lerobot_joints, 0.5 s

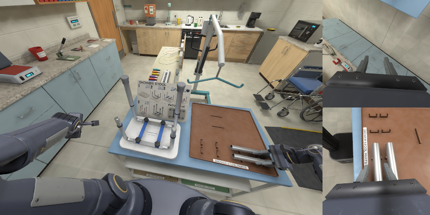R joints 92 67 86 78 130 -88 -105, 379 -484 77, 13 59 -80, 99 -6 12, 44. L joints 51 -15 10 128 128 -20 -73, 309 501 241, 40 50 -77, -82 -17 -54, 45. Torso joints 512. Base. Camera 51 13 728, 69 12 -71, 18 -98 0
{"right_j1.pos": 92.2, "right_j2.pos": 67.5, "right_j3.pos": 86.3, "right_j4.pos": 78.3, "right_j5.pos": 130.2, "right_j6.pos": -87.9, "right_j7.pos": -104.8, "right_grip.pos": 40, "left_j1.pos": 50.7, "left_j2.pos": -14.7, "left_j3.pos": 9.9, "left_j4.pos": 127.5, "left_j5.pos": 128.0, "left_j6.pos": -19.6, "left_j7.pos": -73.2, "left_grip.pos": 41, "t1.pos": 511.9, "forward.pos": 0.0, "left.pos": 0.0, "turn_left.pos": 0.0}

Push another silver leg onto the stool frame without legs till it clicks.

{"right_j1.pos": 91.5, "right_j2.pos": 70.4, "right_j3.pos": 83.9, "right_j4.pos": 78.9, "right_j5.pos": 127.8, "right_j6.pos": -84.9, "right_j7.pos": -105.2, "right_grip.pos": 40, "left_j1.pos": 50.7, "left_j2.pos": -14.7, "left_j3.pos": 9.9, "left_j4.pos": 127.5, "left_j5.pos": 128.0, "left_j6.pos": -19.6, "left_j7.pos": -73.2, "left_grip.pos": 41, "t1.pos": 511.9, "forward.pos": 0.0, "left.pos": -0.2, "turn_left.pos": 0.0}
